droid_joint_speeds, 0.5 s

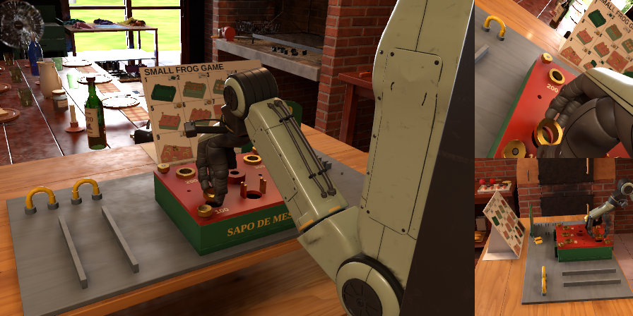R joints -21 -7 137 -10 -94 13, 458 125 124, 0 0 -100, 100 7 0, 37, tips 20 27 148, 31 84 150, 8 82 150, -13 51 68. Torso joints 791. Base. Camera -288 308 522, 88 -27 -39, -28 -96 3

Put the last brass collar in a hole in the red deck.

[0.01, -0.04, -0.05, 0.00, 0.08, 0.01, 0.81, 0.000, 0.000, 0.000, 0.000, 0.000, 0.000, 0.000, 0.000, 0.000, 0.000, 0.000, 0.000, 0.000, 0.000, 0.000, 0.000]
